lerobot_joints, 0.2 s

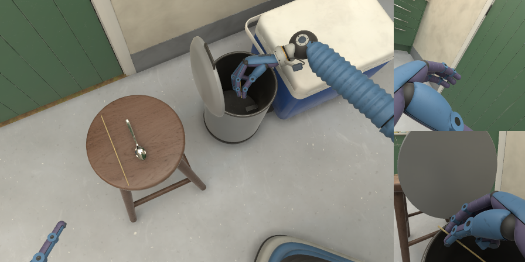R joints 0 24 28 78 93 -69 -33, 532 -561 393, 15 77 -62, 98 -5 17, 2, tips 15 33 144, 24 49 143, 6 50 142, -9 33 67. L joints 30 17 -26 104 19 -37 85, 825 8 734, 40 -87 -29, -91 -40 -3, 116, tips 15 27 139, 23 -111 142, 6 -111 142, -11 -111 137. Torso joints 233. Camera 512 -94 1395, 11 -28 -95, -94 -35 0
{"right_j1.pos": 0.3, "right_j2.pos": 23.8, "right_j3.pos": 28.0, "right_j4.pos": 77.9, "right_j5.pos": 93.2, "right_j6.pos": -68.8, "right_j7.pos": -33.3, "right_grip.pos": 2, "right_thumb_x.pos": 14.7, "right_thumb_y.pos": 32.6, "right_thumb_z.pos": 143.8, "right_index_x.pos": 24.4, "right_index_y.pos": 48.9, "right_index_z.pos": 142.9, "right_middle_x.pos": 6.2, "right_middle_y.pos": 49.8, "right_middle_z.pos": 142.0, "right_ring_x.pos": -8.8, "right_ring_y.pos": 32.5, "right_ring_z.pos": 66.7, "left_j1.pos": 30.3, "left_j2.pos": 16.9, "left_j3.pos": -26.4, "left_j4.pos": 103.8, "left_j5.pos": 19.3, "left_j6.pos": -36.9, "left_j7.pos": 85.3, "left_grip.pos": 100, "left_thumb_x.pos": 15.1, "left_thumb_y.pos": 26.8, "left_thumb_z.pos": 138.8, "left_index_x.pos": 23.1, "left_index_y.pos": -110.9, "left_index_z.pos": 142.2, "left_middle_x.pos": 6.0, "left_middle_y.pos": -110.8, "left_middle_z.pos": 142.1, "left_ring_x.pos": -10.6, "left_ring_y.pos": -111.5, "left_ring_z.pos": 137.5, "t1.pos": 232.7}

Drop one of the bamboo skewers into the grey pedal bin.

{"right_j1.pos": 0.3, "right_j2.pos": 23.8, "right_j3.pos": 28.0, "right_j4.pos": 77.9, "right_j5.pos": 93.2, "right_j6.pos": -68.8, "right_j7.pos": -33.3, "right_grip.pos": 3, "right_thumb_x.pos": 15.0, "right_thumb_y.pos": 31.9, "right_thumb_z.pos": 143.7, "right_index_x.pos": 24.2, "right_index_y.pos": 49.8, "right_index_z.pos": 142.6, "right_middle_x.pos": 6.2, "right_middle_y.pos": 50.9, "right_middle_z.pos": 142.0, "right_ring_x.pos": -8.8, "right_ring_y.pos": 32.6, "right_ring_z.pos": 66.6, "left_j1.pos": 30.3, "left_j2.pos": 16.9, "left_j3.pos": -26.4, "left_j4.pos": 103.8, "left_j5.pos": 19.3, "left_j6.pos": -36.9, "left_j7.pos": 85.3, "left_grip.pos": 100, "left_thumb_x.pos": 15.1, "left_thumb_y.pos": 26.8, "left_thumb_z.pos": 138.8, "left_index_x.pos": 23.1, "left_index_y.pos": -110.9, "left_index_z.pos": 142.2, "left_middle_x.pos": 6.0, "left_middle_y.pos": -110.8, "left_middle_z.pos": 142.1, "left_ring_x.pos": -10.6, "left_ring_y.pos": -111.5, "left_ring_z.pos": 137.5, "t1.pos": 232.7}
